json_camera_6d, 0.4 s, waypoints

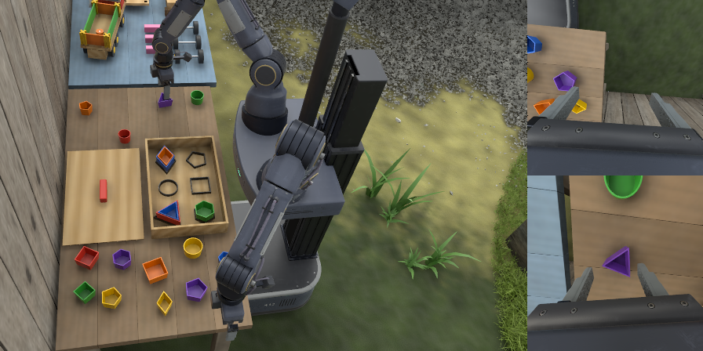R -373 -324 1921, -14 61 78, 37 76 -53, 68. L -93 348 1291, -14 60 79, 19 80 -57, 110. Base. Camera 1439, 14 -60 -79
{"right": {"position": [-0.373, -0.324, 1.921], "rotation": [0.916, -0.218, 0.336, 0.374, 0.764, -0.525], "gripper": 0.068}, "left": {"position": [-0.093, 0.348, 1.291], "rotation": [0.972, -0.064, 0.226, 0.186, 0.797, -0.575], "gripper": 0.110}, "base": [0.000, 0.000, 0.000]}

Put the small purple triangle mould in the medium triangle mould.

{"right": {"position": [-0.378, -0.304, 1.943], "rotation": [0.914, -0.224, 0.339, 0.380, 0.764, -0.521], "gripper": 0.068}, "left": {"position": [-0.093, 0.348, 1.291], "rotation": [0.972, -0.064, 0.227, 0.187, 0.796, -0.576], "gripper": 0.110}, "base": [0.000, 0.000, 0.000]}
